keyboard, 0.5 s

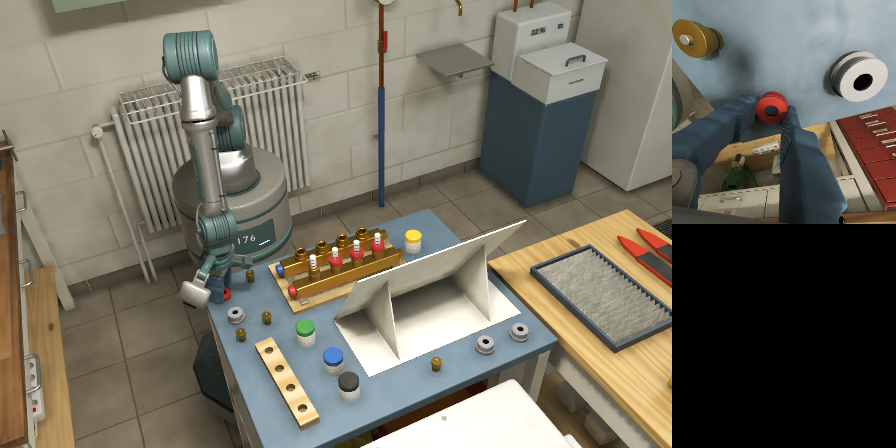R -358 1099 1087, -16 99 4, -23 0 -97, 34. Base. Camera 1973, -3 63 78, 100 5 0

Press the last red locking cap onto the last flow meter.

> d6 r17 s1 x10
